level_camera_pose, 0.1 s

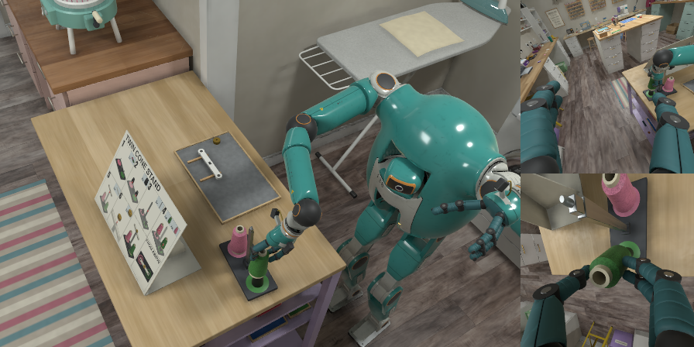R 96 1237 776, -42 91 0, 83 39 39, 40, tips 0 -28 145, 12 29 147, -12 29 147. L 501 893 647, -87 38 -32, -23 28 93, 126, tips 0 75 145, 12 -74 147, -12 -74 147. Base. Camera 2207, 6 75 66, 100 -7 0
R524809444458591500583539539040t500500500i500500500m500500500 L625723412413538468477528593126t500500500i500500500m500500500 B500500500

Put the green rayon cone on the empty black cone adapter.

R524810444459591500584537539025t500515496i500486496m500486496
